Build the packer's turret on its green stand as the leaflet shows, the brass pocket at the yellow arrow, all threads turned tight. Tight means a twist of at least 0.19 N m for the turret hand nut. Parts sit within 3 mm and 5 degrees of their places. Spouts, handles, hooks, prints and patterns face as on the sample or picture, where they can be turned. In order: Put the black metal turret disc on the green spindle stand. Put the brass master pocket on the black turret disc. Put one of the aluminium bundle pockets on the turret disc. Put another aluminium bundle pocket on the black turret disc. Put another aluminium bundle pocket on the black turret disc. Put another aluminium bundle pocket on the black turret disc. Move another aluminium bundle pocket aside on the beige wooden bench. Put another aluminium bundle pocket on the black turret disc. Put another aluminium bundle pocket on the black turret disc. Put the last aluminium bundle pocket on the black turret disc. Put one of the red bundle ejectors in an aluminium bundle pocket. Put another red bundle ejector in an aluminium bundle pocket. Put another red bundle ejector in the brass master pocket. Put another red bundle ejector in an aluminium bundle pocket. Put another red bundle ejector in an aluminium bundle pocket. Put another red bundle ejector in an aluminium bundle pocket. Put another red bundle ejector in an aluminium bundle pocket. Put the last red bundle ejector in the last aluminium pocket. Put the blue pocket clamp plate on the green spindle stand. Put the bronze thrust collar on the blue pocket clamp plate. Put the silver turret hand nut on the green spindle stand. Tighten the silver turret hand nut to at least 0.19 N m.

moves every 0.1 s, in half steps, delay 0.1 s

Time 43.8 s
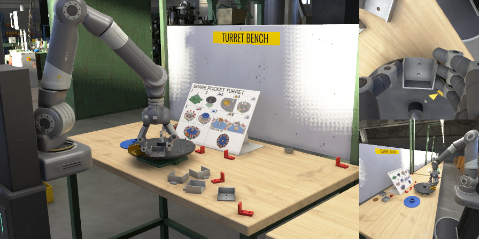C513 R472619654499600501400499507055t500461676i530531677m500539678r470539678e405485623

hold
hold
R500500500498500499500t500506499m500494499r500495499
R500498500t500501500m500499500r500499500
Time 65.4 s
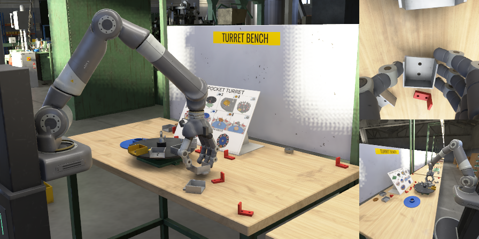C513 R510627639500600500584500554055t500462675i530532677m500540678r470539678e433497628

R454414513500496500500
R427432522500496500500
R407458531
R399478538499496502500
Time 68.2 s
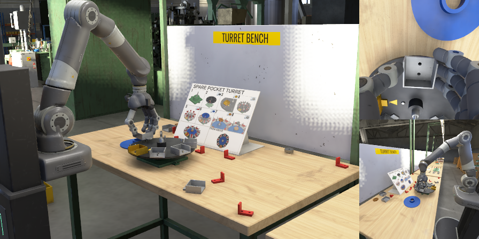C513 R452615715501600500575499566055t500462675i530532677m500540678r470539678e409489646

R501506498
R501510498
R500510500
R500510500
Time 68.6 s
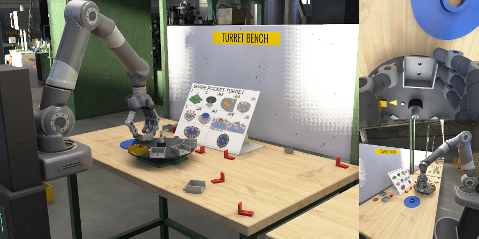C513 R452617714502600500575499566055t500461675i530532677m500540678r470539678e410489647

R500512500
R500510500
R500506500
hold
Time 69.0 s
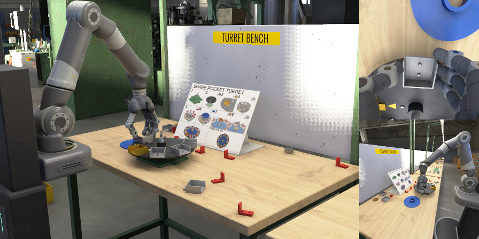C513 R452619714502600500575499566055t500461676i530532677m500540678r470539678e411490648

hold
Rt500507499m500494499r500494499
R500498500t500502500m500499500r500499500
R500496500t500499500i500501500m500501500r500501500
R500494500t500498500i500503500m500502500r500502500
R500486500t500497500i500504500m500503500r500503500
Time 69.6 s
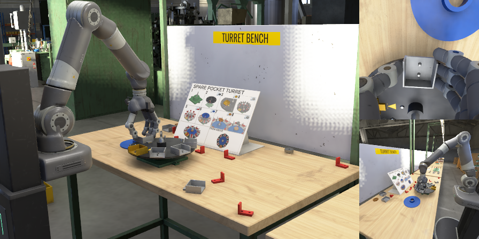C513 R452619714502600500575499566057t500460676i530532677m500541679r470540679e411490647

R500474500t500495500i500508500m500505500r500505500
R501458503t500495500i500509501m500503500r500503500
R506444512m500500499r500501500
R515444538m500499500
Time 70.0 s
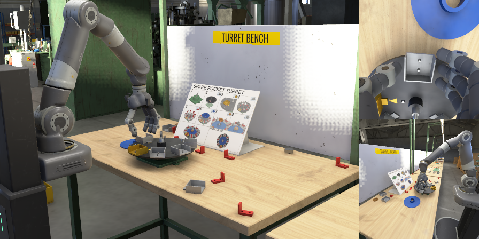C513 R453614715502600500575499566065t500456676i530539678m500545679r470544679e408488645

R524454565499502502500i500502500m500499500e531514524
R530464577499504502500
R530470570500506500500
R522482560
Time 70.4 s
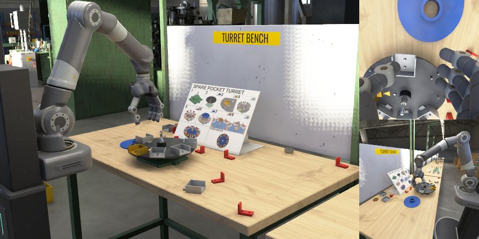C513 R457603727501600500576499565066t500454676i530543678m500544678r470544679e412490649

R517494548501502498500
R513508528
R506516512
R500512500
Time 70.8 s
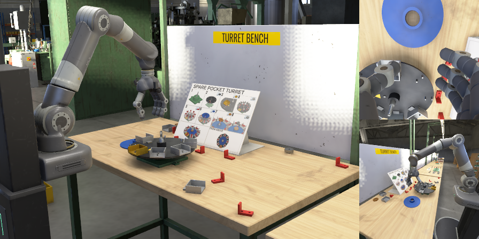C513 R461601737502600499578499563066t500454676i530543678m500544678r470544679e417495656

R500504500
hold
hold
B505500500
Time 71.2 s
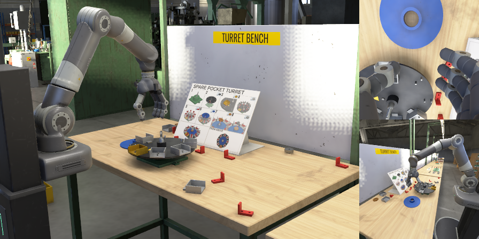C513 R461603737502600500578499563066t500454676i530543678m500544678r470544679e418495657

B517500500
B531500500
B537500499
B532500499
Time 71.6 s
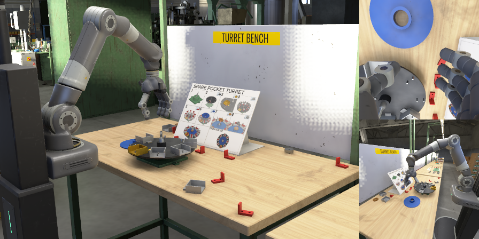C513 R468603743502600500578498563066t500454676i530543678m500544678r470544679e423495661

B518500500
hold
R495498496500500500500 B500500500
B501500500
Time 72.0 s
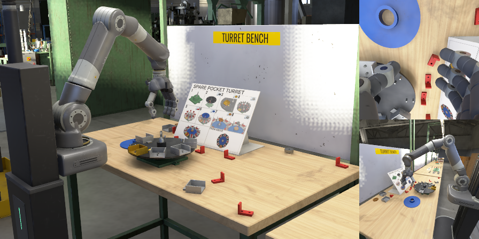C513 R474603747502600500578499563066t500454676i530543678m500544678r470544679e430495667

B503500500
R502500501 B505500500
B506500499
B506500499
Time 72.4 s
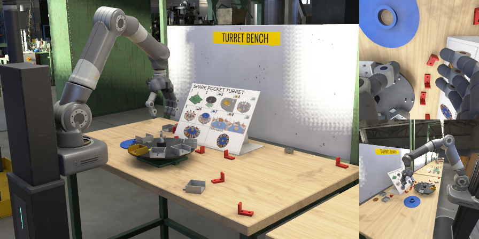C513 R475603748502600500578499563066t500454676i530543678m500544678r470544679e431495668

B507500500
B508500500
B508500500
B508500500
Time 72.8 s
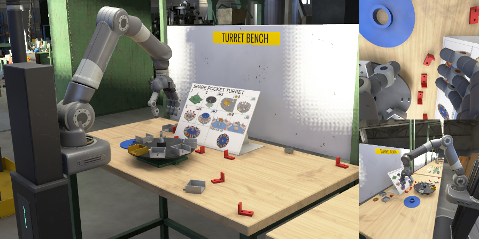C513 R478603750502600500578499563066t500454676i530543678m500544678r470544679e434495670

B509500500
B510500500
B511500500
B511500500
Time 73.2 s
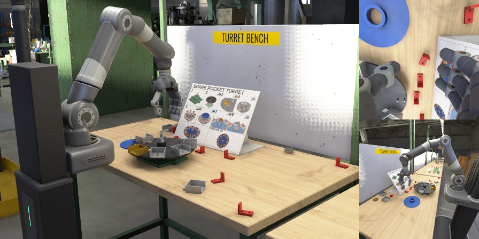C513 R481603753502600500578499563066t500454676i530543678m500544678r470544679e437495672

B511500499
B510500499
B510500500
B510500500
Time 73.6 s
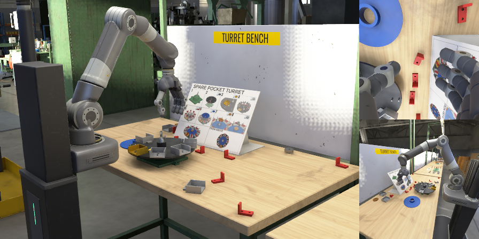C513 R485603756502600500578499563066t500454676i530543678m500544678r470544679e440495675

B510500500
B510500500
B510500500
B509500500
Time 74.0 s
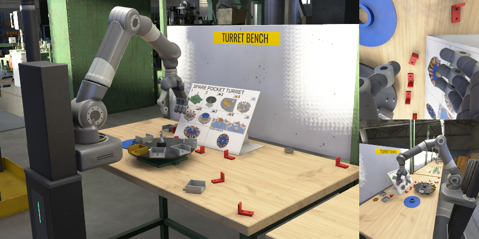C513 R488603758502600500578499563066t500454676i530543678m500544678r470544679e444495678

B508500500
B507500500
B506500499
B506500499
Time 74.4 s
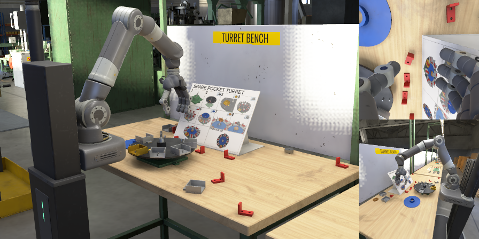C513 R491603761502600500578499563066t500454676i530543678m500544678r470544679e447495680

B505500500
B504500500
hold
B502500500
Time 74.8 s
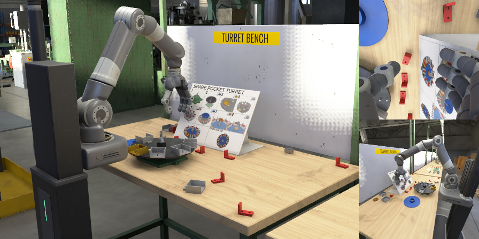C513 R492603762502600500578499563066t500454676i530543678m500544678r470544679e448495682

hold
hold
hold
B501500500
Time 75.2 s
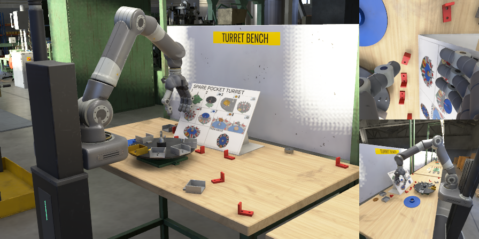C513 R493603762502600500578499563066t500454676i530543678m500544678r470544679e449495682

B503500500
B503500500
B504500500
B504500500
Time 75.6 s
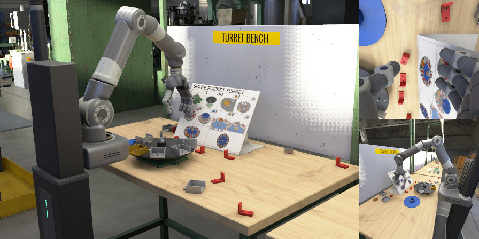C513 R493603763502600500578499563066t500454676i530543678m500544678r470544679e449495682

B504500500
B505500500
B505500500
B505500500
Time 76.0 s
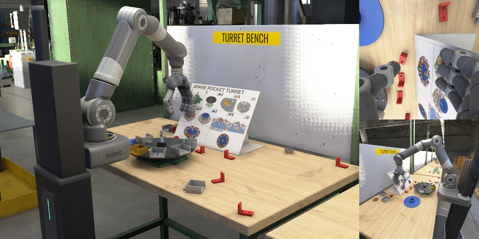C513 R495603764502600500578499563066t500454676i530543678m500544678r470544679e451495684

B505500500
B505500500
B505500499
B505500499
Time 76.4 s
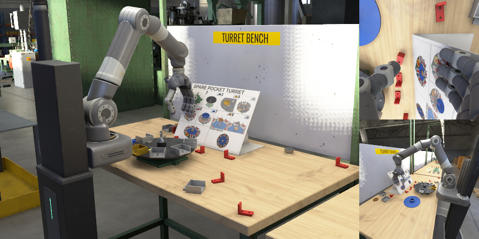C513 R497603765502600500578499563066t500454676i530543678m500544678r470544679e453495685

Ri500501500 B504500500
B504500500
hold
Ri500502500 B502500500
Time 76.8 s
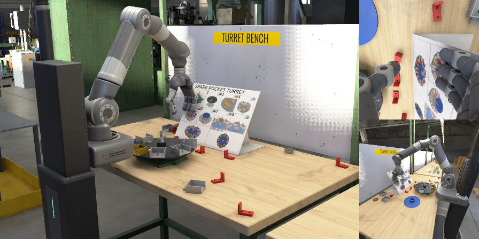C513 R498603766502600500578499563066t500454676i530543678m500544678r470544679e454495686

B502500500
hold
hold
hold
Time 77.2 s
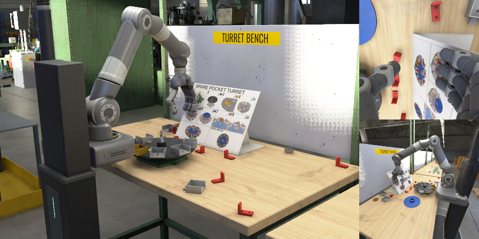C513 R499603767502600500578499563066t500454676i530543678m500544678r470544679e455495687

R498484504
R493472514i500499500
R477478538501500498500
R463496562501502498500
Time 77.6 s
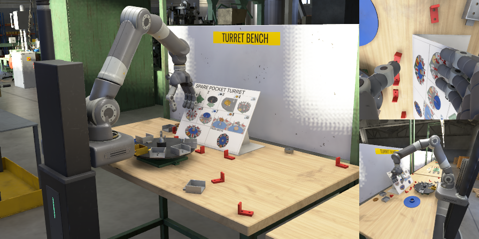C513 R498599769502600500578499562066t500454676i530544678m500544678r470544679e454495687

R453514579503502499500
R447526583504502497500
R441530580504502497500
R437530580504502497500
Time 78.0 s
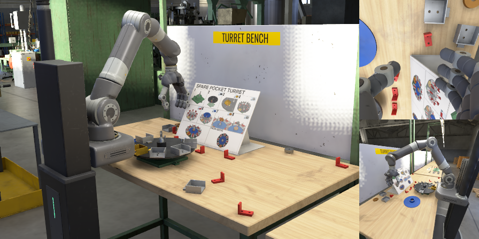C513 R487602786503600501579497561066t500454676i530543678m500544678r470543678e454499696

R439530580504504497500
R449530578504504495500
R488532574504502495500
R536534568504502495500
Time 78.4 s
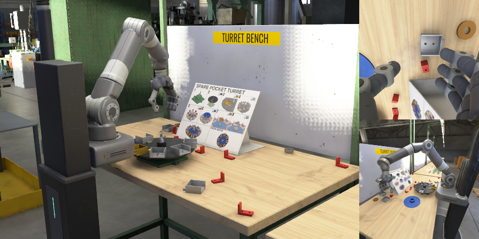C513 R475609803506600503580493559066t500454676i530543678m500544678r470543678e451506709

R574530549505504498500
R596524531505504498500
R602522518
R599528517504502497500
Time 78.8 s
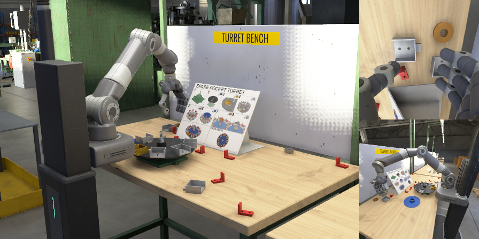C513 R491615813508600505582491557066t500454676i530543678m500544678r470543678e457518719

R584534514504502495500
R565536512504502497500
R539532506
R519530502
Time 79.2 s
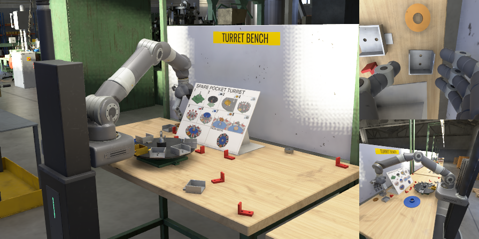C513 R508623816509599506582489556066t500454676i530543678m500544678r470543678e464529723

R506516501
R503504499501500498500e506500496
Re505498494
hold
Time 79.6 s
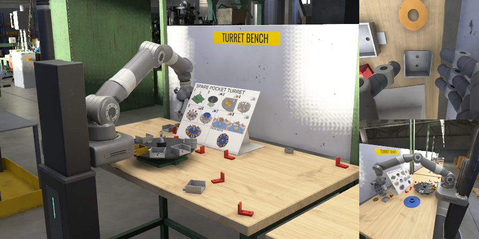C513 R509626817510599507582488555066t500454676i530543678m500544678r470543678e466532724

R497500501
R498506504
R500516504
R501530503
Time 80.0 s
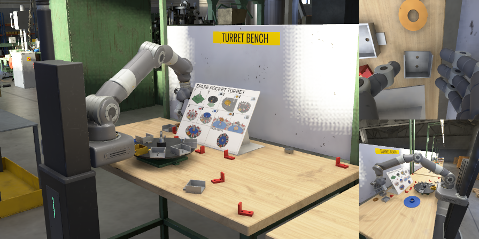C513 R509627817510599507582488555066t500454676i530543678m500544678r470543678e466532724

R500538500
R498532499
R500518500
R500506500
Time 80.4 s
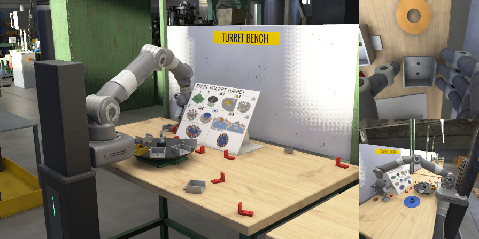C513 R509634817510599506582488555066t500454676i530543678m500544678r470543678e467535725

R500502500
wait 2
Rt500508500i500492500m500491500r500491500
Rt500512500i500488500m500488500r500488500
Rt500512500i500489500m500489500r500489500
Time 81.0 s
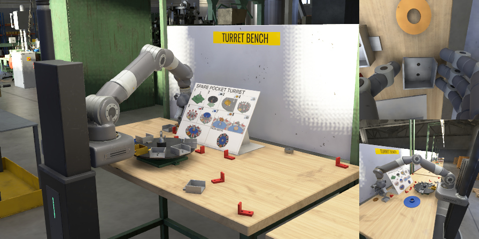C513 R509634817510599507582488555063t500456676i530542678m500542678r470542679e467536725

Rt500501499i500502500m500501499r500501499
Rt500506498i500504499m500499498r500499498
Rt500510497i500501499m500496498r500496498
R499498497
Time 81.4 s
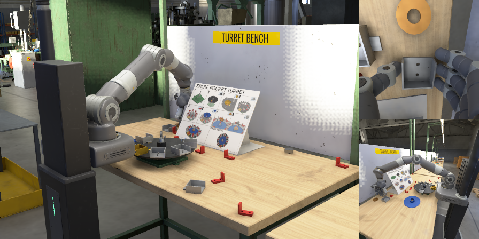C513 R509634817510599507582488555057t500459676i530536678m500539678r470539678e467536725

R497494492t500511498i500496500m500492499r500492499
R492488485500502500500m500491499
R487484476i500497500r500491499
R484484468500504500500t500511498
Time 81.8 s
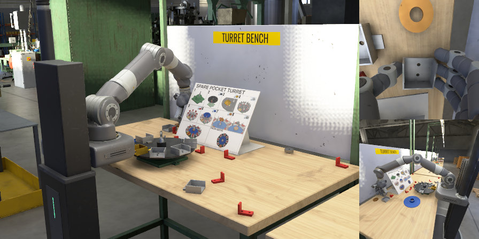C513 R508633816510599507583488555055t500461675i530533677m500539678r470539678e467533724

R483484461500506500500
R482484454500508500500
R482486449500510500500
R482486449498510499500
